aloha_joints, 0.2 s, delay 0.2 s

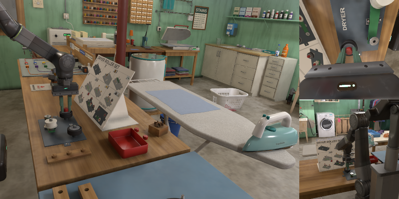R joints -14 20 106 0 54 -75, 428 26 60, 0 0 -100, -100 1 0, 21. Torso joints 382. Base. Camera 243 -1029 501, 49 81 -34, 87 -49 9
[-0.249, 0.347, 1.845, 0.000, 0.951, -1.309, 0.19, 0.382, 0.000, 0.000, 0.000]

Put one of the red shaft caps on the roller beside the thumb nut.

[-0.249, 0.345, 1.843, 0.000, 0.955, -1.309, 0.28, 0.382, 0.000, 0.000, 0.000]
